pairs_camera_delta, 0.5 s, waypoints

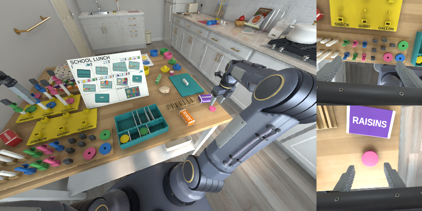R 355 -21 648, 0 66 75, 95 -24 22, 58. L -467 -3 328, 0 66 75, 95 -24 21, 110. Base. Head -19 49. Camera 543, 0 -66 -75

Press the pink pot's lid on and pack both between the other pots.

R: position x=+1 y=+31 z=+38 rotation rx=+0.5 ry=+0.0 rz=+0.0 | L: position x=+0 y=+0 z=+0 rotation rx=+0.1 ry=+0.0 rz=+0.0 | base forward=+0 left=+0 turn_left=+0.0
